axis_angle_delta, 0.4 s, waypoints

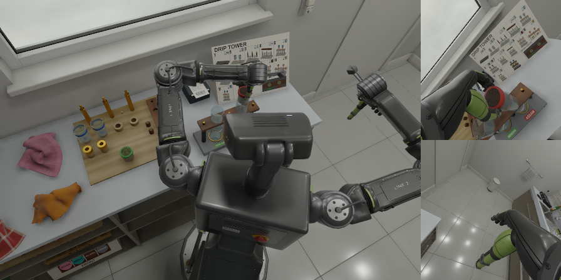R 489 -373 1134, -1 1 -100, 58 -82 -1, 96, tips 15 -12 123, 21 106 124, 4 106 125, -13 107 122, -28 104 102. L 519 86 1093, -3 2 -100, -91 -42 2, 50, tips 15 -10 125, 24 -76 125, 7 -75 125, -10 -43 56, -22 -42 51. Base. Camera -262 68 1941, 51 10 -85, 23 -97 3

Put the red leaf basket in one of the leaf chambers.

right position: 0.0 0.0 0.0; rotation: -1.00 -0.07 0.03 0.1
left position: 0.0 -0.1 -0.7; gripper: 3.6; thumb: 0.1 -2.3 -0.3; index: -0.1 1.1 -0.2; middle: 0.0 1.2 -0.3; ring: 0.0 0.0 0.0; little: 0.0 0.0 0.0
base: 0.0 0.0 0.0
